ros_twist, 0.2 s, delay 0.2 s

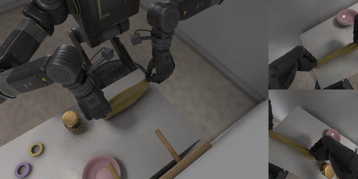R 432 -250 118, -37 14 -92, 93 0 -38, 0, tips 13 48 123, 22 48 125, 1 51 126, -13 47 122, -28 49 109. L 432 -60 117, -37 -22 -90, -93 0 38, 0, tips 15 -40 125, 21 -52 126, 4 -49 125, -13 -47 121, -28 -49 109. Camera 725 -305 660, -45 27 -85, 57 82 -3

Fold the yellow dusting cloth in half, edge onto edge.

right_twist: {linear: {x: 0.061, y: 0.004, z: -0.098}, angular: {x: -0.01, y: 0.11, z: 0.01}}
right_gripper: {position: 0.000}
right_thumb: {thumb_x: 0.000, thumb_y: 0.000, thumb_z: 0.000}
right_index: {index_x: 0.000, index_y: 0.000, index_z: 0.000}
right_middle: {middle_x: 0.000, middle_y: 0.000, middle_z: 0.000}
right_ring: {ring_x: 0.000, ring_y: 0.000, ring_z: 0.000}
right_little: {little_x: 0.000, little_y: 0.000, little_z: 0.000}
left_twist: {linear: {x: 0.062, y: 0.004, z: -0.091}, angular: {x: -0.01, y: 0.11, z: 0.00}}
left_gripper: {position: 0.000}
left_thumb: {thumb_x: 0.000, thumb_y: 0.000, thumb_z: 0.000}
left_index: {index_x: 0.000, index_y: 0.000, index_z: 0.000}
left_middle: {middle_x: 0.000, middle_y: 0.000, middle_z: 0.000}
left_ring: {ring_x: 0.000, ring_y: 0.000, ring_z: 0.000}
left_little: {little_x: 0.000, little_y: 0.000, little_z: 0.000}
